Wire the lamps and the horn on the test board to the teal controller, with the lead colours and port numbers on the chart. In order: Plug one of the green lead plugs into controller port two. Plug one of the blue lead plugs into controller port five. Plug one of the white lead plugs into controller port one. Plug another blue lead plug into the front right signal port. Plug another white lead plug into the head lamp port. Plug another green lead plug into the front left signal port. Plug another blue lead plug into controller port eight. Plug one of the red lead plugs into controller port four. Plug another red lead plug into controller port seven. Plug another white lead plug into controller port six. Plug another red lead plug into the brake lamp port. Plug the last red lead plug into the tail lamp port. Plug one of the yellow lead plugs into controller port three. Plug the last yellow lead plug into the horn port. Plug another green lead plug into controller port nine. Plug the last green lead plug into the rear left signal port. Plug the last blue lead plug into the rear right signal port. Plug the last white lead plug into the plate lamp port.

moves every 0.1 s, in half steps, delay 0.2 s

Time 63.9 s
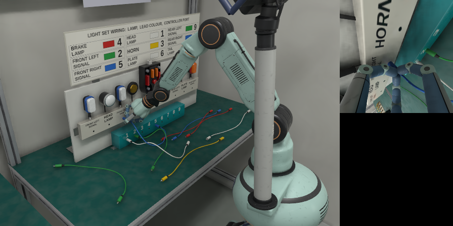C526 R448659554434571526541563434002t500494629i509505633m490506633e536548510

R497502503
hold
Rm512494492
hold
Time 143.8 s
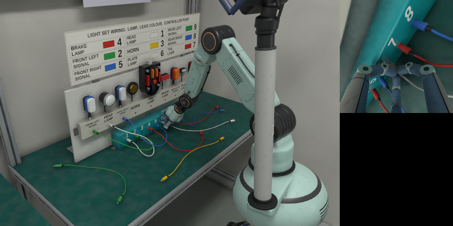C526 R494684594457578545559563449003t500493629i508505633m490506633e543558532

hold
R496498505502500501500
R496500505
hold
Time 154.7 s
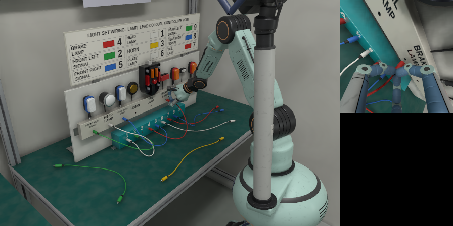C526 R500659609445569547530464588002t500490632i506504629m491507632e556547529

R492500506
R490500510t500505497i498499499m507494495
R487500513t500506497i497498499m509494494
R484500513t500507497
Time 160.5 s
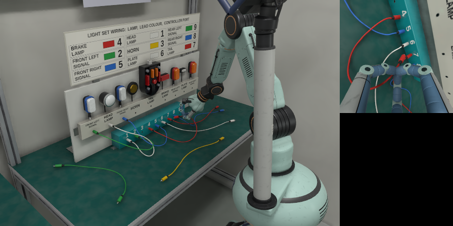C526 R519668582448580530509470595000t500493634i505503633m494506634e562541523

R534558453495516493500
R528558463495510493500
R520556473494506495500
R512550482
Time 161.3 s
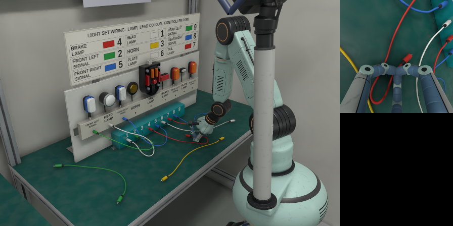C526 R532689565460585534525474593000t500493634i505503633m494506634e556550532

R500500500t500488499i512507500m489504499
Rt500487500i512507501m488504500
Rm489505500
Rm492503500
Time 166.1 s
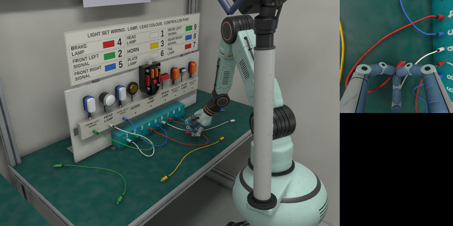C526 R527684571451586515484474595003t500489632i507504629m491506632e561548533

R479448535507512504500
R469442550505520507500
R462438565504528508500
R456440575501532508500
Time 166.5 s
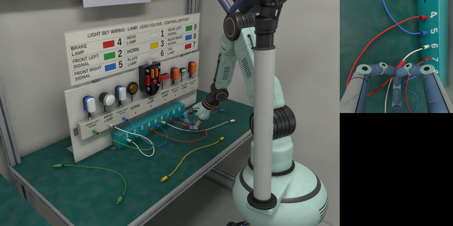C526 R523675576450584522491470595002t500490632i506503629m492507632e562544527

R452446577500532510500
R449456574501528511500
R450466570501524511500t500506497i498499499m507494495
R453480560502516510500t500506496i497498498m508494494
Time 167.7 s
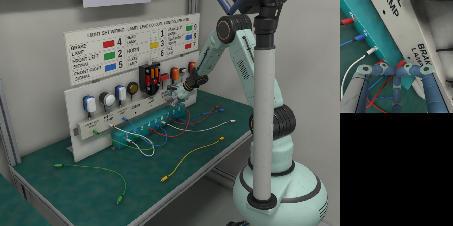C526 R502659607449576540527470591002t500490633i506503630m492507633e556547528

hold
R500500500501500498500
R496500502505504494500
R493498502508510491500
R492498504510512490500
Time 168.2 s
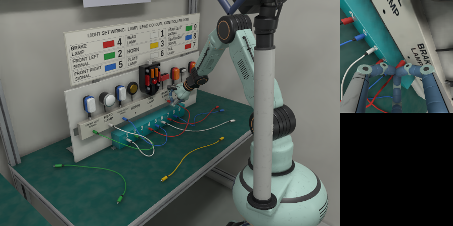C526 R502659607449576541527469591001t500491633i506503629m492507633e556547528

R495498503508510491500
R495500503
R492500506501502498500
R491500508
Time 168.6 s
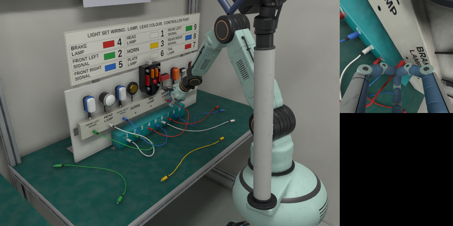C526 R501659608458577549531462587001t500491633i506503629m492507633e554546526

R491498508
R491498508
R488500508i497498498m508493493
R487500510t500507496i496498498m509493493
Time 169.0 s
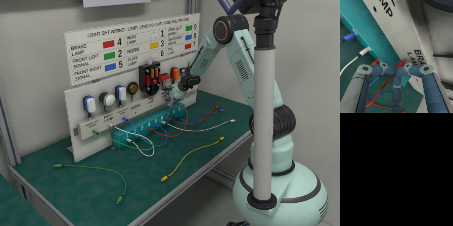C526 R499659610459577549532461587002t500491633i506503629m492507633e553547526

R487500513t500508495i495497497m510492492
R486500514
R482500516
R482502516
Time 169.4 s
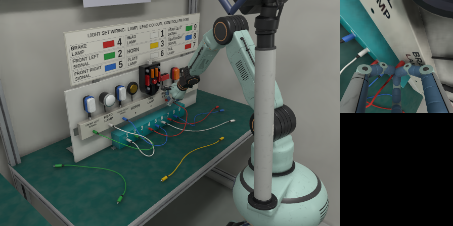C526 R498659610459577549531461587002t500490633i505503629m491506634e552548527

R482500516
R499502502
hold
hold
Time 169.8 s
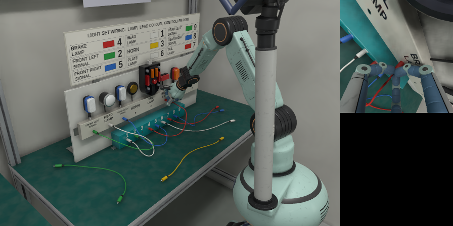C526 R497659611459577549531461587002t500489633i504502629m490505634e552549528

hold
hold
hold
R501500498
R505500494
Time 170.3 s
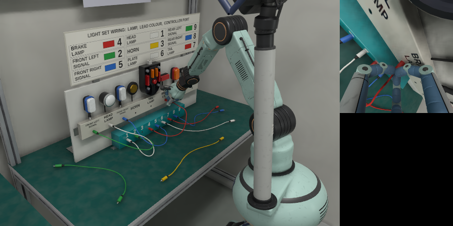C526 R498659611459577549531461587001t500490633i504503629m491506634e552548527

R507500495i497498498m509493493
Rt500507496i497498498m508493493
Rt500507495m509493492
Rt500508495i495497497m510492492
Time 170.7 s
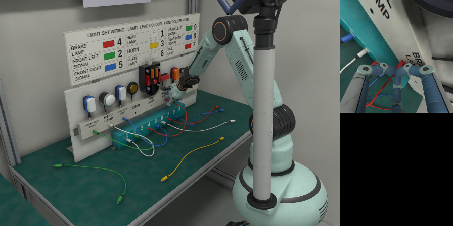C526 R498659611459577549531461587001t500491633i505503630m492507634e552548527

Rt500508494i495497496m510492491
R504498495t500504496i499499498m505494493
R508498494t500495498i506503501m496499497
R510498490t500489499i512506502m490503498
R512498489t500488501i511507503m489504500
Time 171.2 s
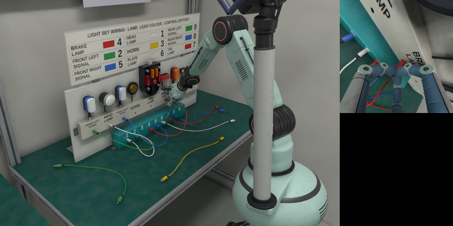C526 R498659610459577549532461587001t500491633i506503630m493507634e553548527

R512498489t500492501i508505502m491504501
R513494487m496502501
R515482482
R522470477
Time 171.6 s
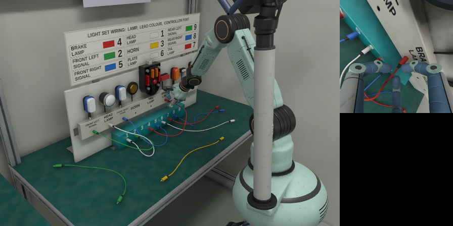C526 R501658608459577549532461587024t500480633i517510632m483510632e554546525

R544464472498504499500
R570464469497514497500
R592476477495528496500
R607492490491540495500
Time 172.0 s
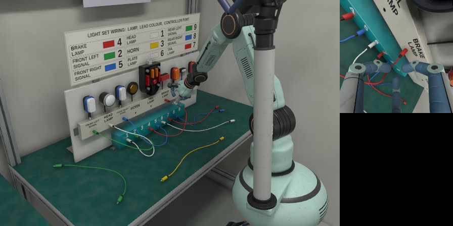C526 R509651603460577550534461586025t500479633i518510633m482510633e558540519

R613506505491550495500
R608514517491554495500
R599522528492558494500
R593526538494560495500
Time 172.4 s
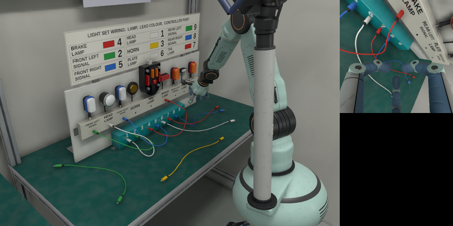C526 R533650602479581555558465573025t500479633i518510633m482510633e565535512

R586530550497562495500
R577532561498562496500
R568538572498560499500
R560544584497560500500
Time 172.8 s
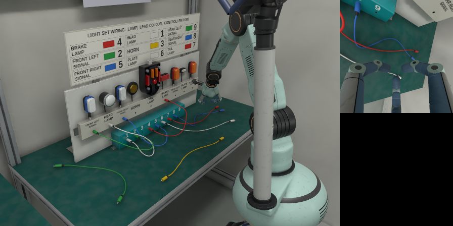C526 R553656610507583555584465543025t500479633i518510633m482510633e565538519

R548550592497556503500
R536556597501554506500
R525558599502546507500
R517560595504538508500
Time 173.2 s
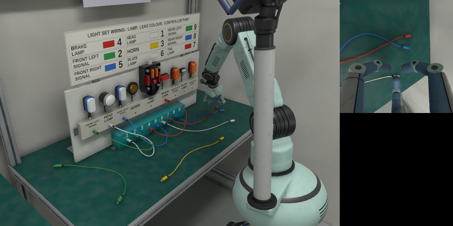C526 R566666628527585545595468504025t500479633i518510633m482510633e563550536

R510558581505524507500
R503554565506514505500
R501542543
R501530524502502501500
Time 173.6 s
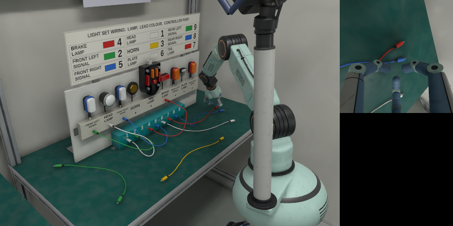C526 R570678647533586539594473480025t500479633i518510633m482510633e562570553

R501518511
hold
hold
hold
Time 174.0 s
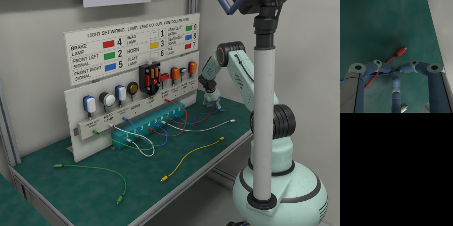C526 R570684652533586539594474478025t500479633i518510633m482510633e563579558

R503504515
R507510532503502500500
R511518540
R512522539500502500500
R507524529500502500500
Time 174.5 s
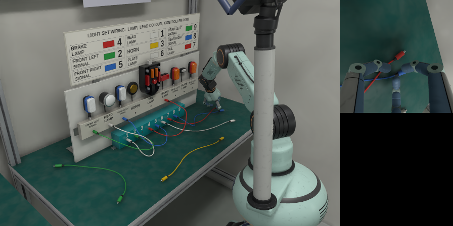C526 R571685655533586540594474477025t500479633i518510633m482510633e563582560

R503524518t500506500i496497500m504497500
R501518508
R503514503i496498500m504498500
Rt500504500i495498500m504498500
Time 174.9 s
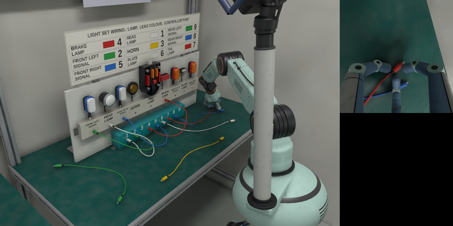C526 R573689662534586539593474476023t500480633i517510633m483510632e564591563

R500502500t500504500i498499500m502499500
Rt500504500i500501500m500501500
R500504500t500505500i501500500
Rt500505500
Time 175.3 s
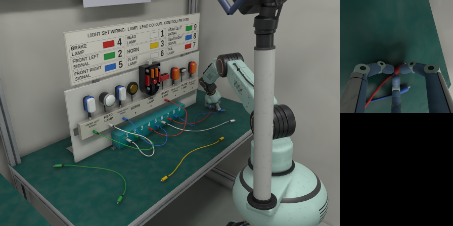C526 R573691662534585539593474475013t500487633i513508633m487507633e565593564

Rt500501499i498498499m503498498
Rt500501497i494496497m506496496
Ri494497497
R500498500t500502498i496498498m505496497
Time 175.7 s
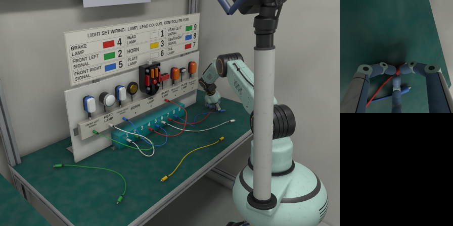C526 R573691662534585540593474476012t500490633i514508632m486509633e564593564

R500488500i499500500
R500468500i500500501
R500456500t500503499i498499500
R500468500t500504498i497498499m503497498
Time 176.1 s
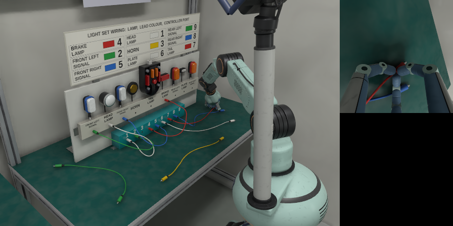C526 R573690662534585540593474476006t500490632i509506630m489507631e565592564

Ri497498498m504497498
Rt500504497i497498498m505496497
hold
R500498500t500505497i499499500
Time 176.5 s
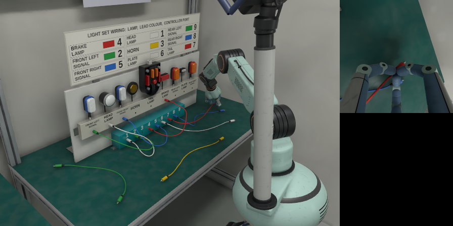C526 R573684662534585540594474476005t500490632i508505629m489507632e565588562

Ri499499501m505496497
hold
hold
hold
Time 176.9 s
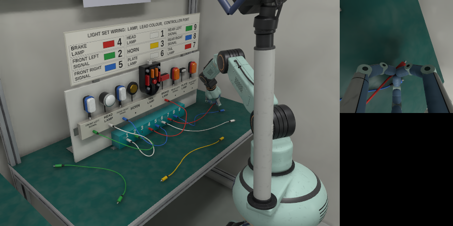C526 R573684662534585539593474476003t500491632i506504628m490507632e565588562

Rt500505497i498499500m506495496
hold
R500498500
R498486493
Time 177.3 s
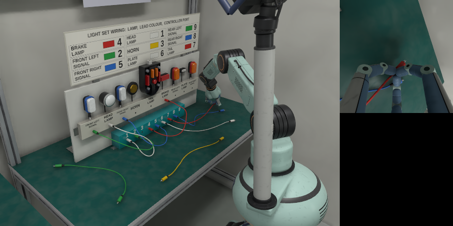C526 R573684662534585540593474476002t500491632i506504629m491507632e565588562

R495470481499500502500
R492454460492496504500
R489444439485490506500
R483436421478484511500t500506497i498498499m507495495
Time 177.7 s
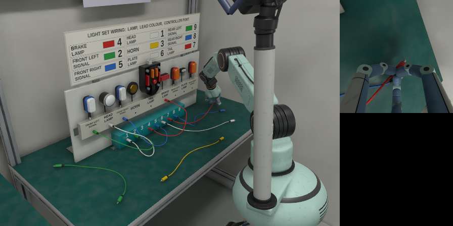C526 R573681660533586539594475476002t500491633i506504629m491507633e565584561

R476434410473478517500t500507496i497498498m507494494
R470438408472474521500t500508495i496497497m508494493
R463444407474470525500i495497497m509493493
R458452413479468529500
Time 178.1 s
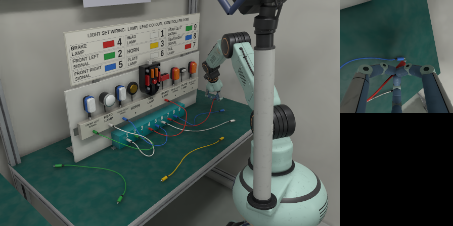C526 R568668644523593530597479490002t500491633i506504629m491507633e566565551

R454458418480466533500
R452464424486464535500
R446468427489464538500
R442474432494466539500
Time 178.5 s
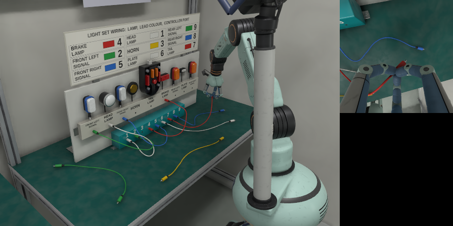C526 R559657624497598518599500516001t500492633i505504629m491507633e569551539

R440480435500466541500
R437484438505468541500
R432488441508468540500
R427492444511470540500
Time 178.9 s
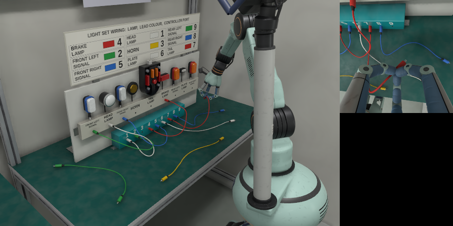C526 R546651608467594510587527540001t500492633i505504629m491507633e572543531

R421498448514472540500
R416502451519474539500
R409508456522476536500
R401514460524478533500
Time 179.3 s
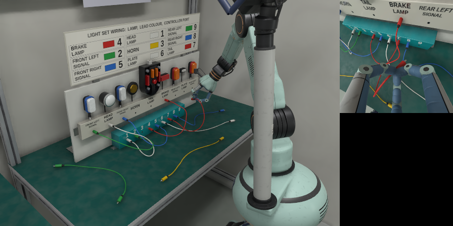C526 R529649596439579507565545561001t500492633i505504629m491507633e571541527

R396520466527478530500
R394528474528480526500
R395532483526482522500
R410530493518486515500
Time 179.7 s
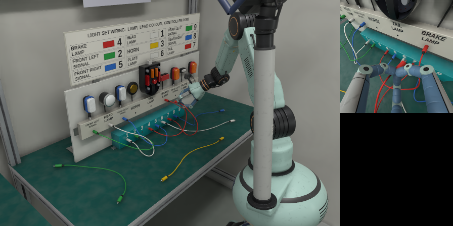C526 R507651587421561507542545579001t500492633i505504629m491507633e566544530

R428526503512490510500
R450520508508492506500
R468514510503494503500
R486508507t500507495i497497498m508493493
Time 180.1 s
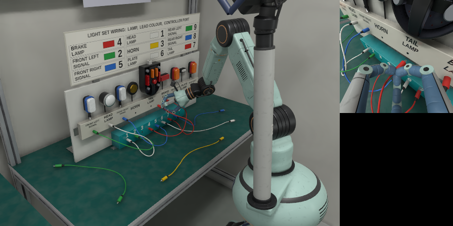C526 R487657585414550506528536589001t500492633i505504629m491507633e556553536

Rt500506496i498498499m507494495
hold
hold
hold
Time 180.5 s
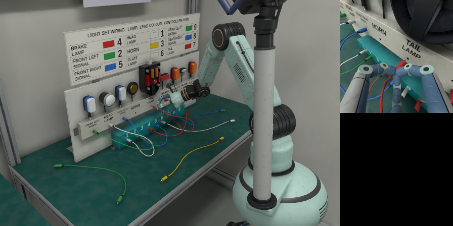C526 R483659586413549504525535590001t500491633i505504629m491507633e554556538

hold
hold
hold
hold
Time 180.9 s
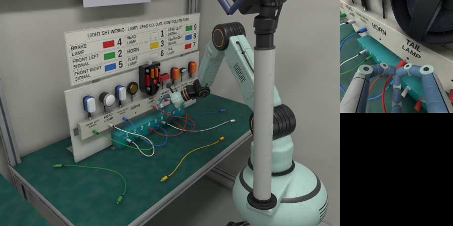C526 R483659586413549505525535590001t500491633i505504630m491507634e554556538

hold
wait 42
R497498500502502494500
R497498500503506487500
R496498499503508484500
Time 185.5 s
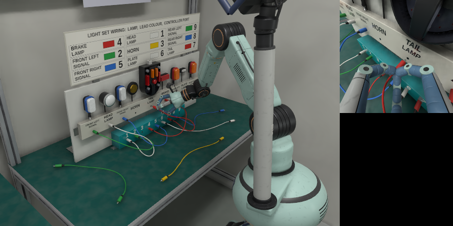C526 R483659586413549505525535590001t500491633i505504630m491507634e554556538

R494498501503506484500
R493496505502504491500
R492498506500502497500
R492500506
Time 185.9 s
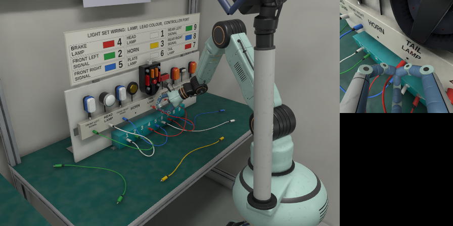C526 R482659587419558510532530590001t500491633i505504630m491507634e553552533

R492500506
R491500508
R490500510
R490500510t500508495i496497497m508494493
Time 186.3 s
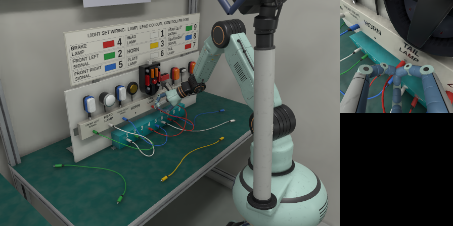C526 R481659588420559510534530589001t500491633i505504630m491507634e553553533

R488500511m509493492
R484500513t500509494i495496497m510493492
R482502516
R497502503500500500500
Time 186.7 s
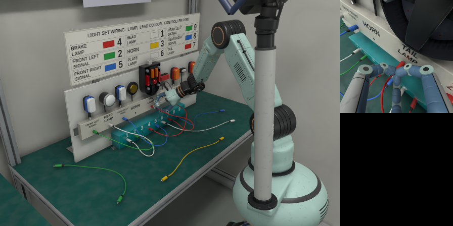C526 R480658589420559510533530589002t500491633i505504629m491507633e552553534

Ri496497497
hold
hold
hold
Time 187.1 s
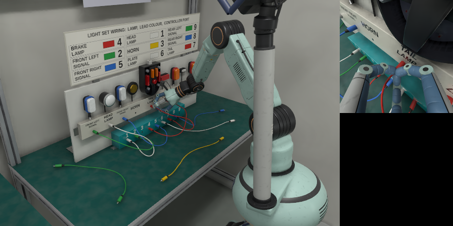C526 R479659589420560510533530589001t500491633i505504630m491507634e552553534

hold
R501500498
R505500497t500507496i498498499m507494494
R509500492
R509500492t500507495i497497497m508493493
Rt500508494i495496496m509492492
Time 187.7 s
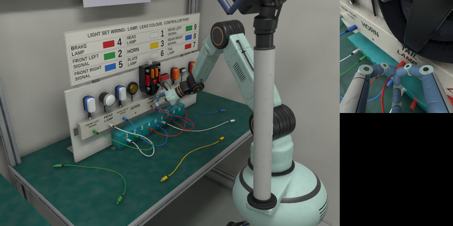C526 R480659589420559510533530589001t500492634i505504630m491507634e552553534

Rt500508494i494495495m510492492
hold
hold
R505500497t500503496i499498498m505495495
R508500494t500494498i507502500m497500497
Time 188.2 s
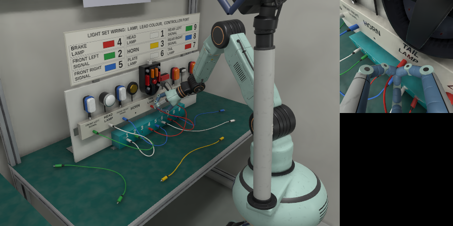C526 R481659588420559510533530589000t500493633i505504630m492507633e552553533

R510498490t500488500i512506502m491503499
R513498490t500486501m489504500
R513498490t500491500
R515496492t500497500i504502501m496502501
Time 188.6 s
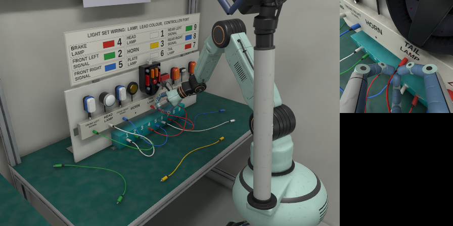C526 R482659587420559510533530589013t500485633i512507631m488507631e553552533

R524486494
R535478492500502500500
R555468491500504497500
R571466483497510495500
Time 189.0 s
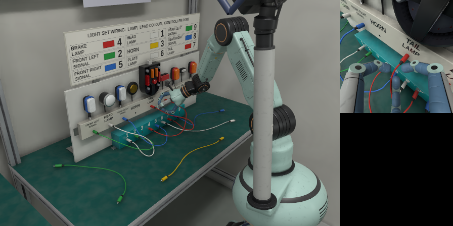C526 R486657586420559510533530589025t500479633i518510633m482510632e555550531

R581482474487524487500
R582502467481538476500
R576514464479544472500
R571520465480546471500
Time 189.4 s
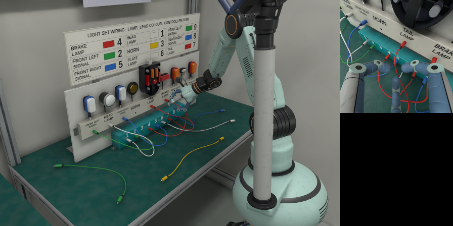C526 R503652581427566517548532582025t500479633i518510633m482510633e562541523

R569524464480548471500
R568528462483548470500
R566530464487550471500
R568530465490552471500
